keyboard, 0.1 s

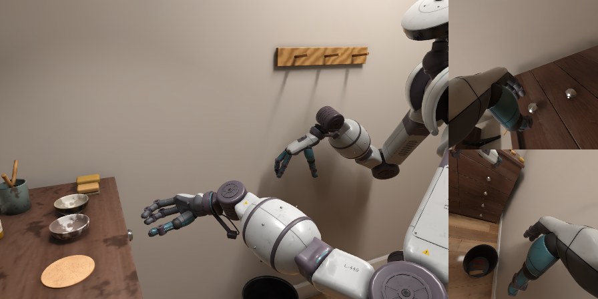R 292 492 1205, 0 100 1, -100 0 5, 119, tips 21 -14 152, 30 130 154, 6 130 155. L -208 481 801, -88 30 -38, 40 -1 -92, 56, tips 22 -20 153, 30 -96 154, 6 -96 154. Camera 1275, 0 31 95, 100 1 0

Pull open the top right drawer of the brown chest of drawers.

L> a6 f2 s1 x3 thumb 0 -2 0 index 0 2 0 middle 0 3 0
